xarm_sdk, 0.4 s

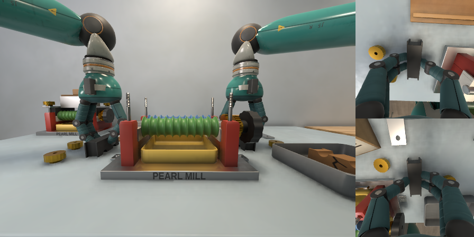R 505 -167 36, 0 1 -100, 0 -100 -1, 20, tips 0 -18 144, 12 19 146, -12 19 147. L 464 181 30, 1 0 -100, 1 -100 0, 20, tips 0 17 143, 12 -20 146, -12 -20 146. Base. Head 1 6. Camera 187 1 107, 99 1 -10, 1 -100 0
right.set_servo_cartesian([505.3, -167.1, 35.7, -179.3, 0.3, 0.0])
right.set_gripper_position(135)
right.move_thumb(0.0, -18.1, 144.1)
right.move_index(11.5, 19.2, 146.3)
right.move_middle(-11.5, 19.0, 146.5)
left.set_servo_cartesian([464.3, 181.3, 29.8, -180.0, -0.3, 0.3])
left.set_gripper_position(134)
left.move_thumb(0.0, 17.1, 143.3)
left.move_index(11.5, -19.8, 145.6)
left.move_middle(-11.5, -19.8, 145.6)
base.move(0.0, 0.0, 0.0)
head.move(0.7, 5.8)

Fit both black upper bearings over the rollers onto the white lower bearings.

right.set_servo_cartesian([504.9, -166.6, 68.0, -179.3, 0.3, 0.0])
right.set_gripper_position(35)
right.move_thumb(0.0, 12.3, 126.9)
right.move_index(11.5, -7.5, 134.2)
right.move_middle(-11.5, -9.0, 133.5)
left.set_servo_cartesian([461.4, 173.7, 63.5, -180.0, -0.3, 0.3])
left.set_gripper_position(35)
left.move_thumb(0.0, -18.9, 120.4)
left.move_index(11.5, 12.1, 129.6)
left.move_middle(-11.5, 11.4, 130.3)
head.move(0.5, 5.8)
